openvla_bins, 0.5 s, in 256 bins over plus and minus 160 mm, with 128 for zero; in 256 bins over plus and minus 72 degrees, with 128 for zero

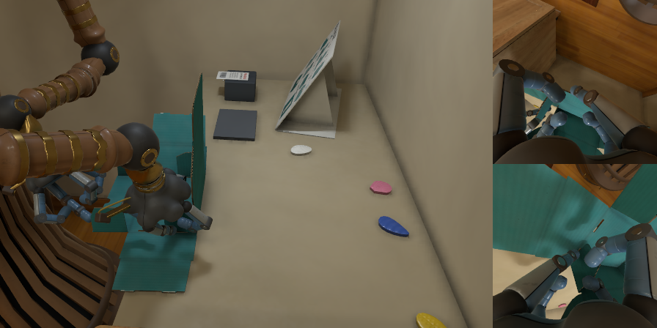R -164 140 997, 9 60 79, 26 -78 57, 13, tips 0 0 179, 34 0 132, 0 33 132, -34 0 132. L -375 121 1074, 51 82 24, -71 25 66, 15, tips 0 0 179, 34 0 132, 0 -34 132, -34 0 132. Base. Camera 689, 3 -85 -53

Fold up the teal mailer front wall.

128 128 128 128 128 128 16 128 128 128 128 128 128 128 129 129 128 128 128 159 114 119 135 145 132 20 128 128 128 128 128 128 128 128 128 128 128 128 128 128 128
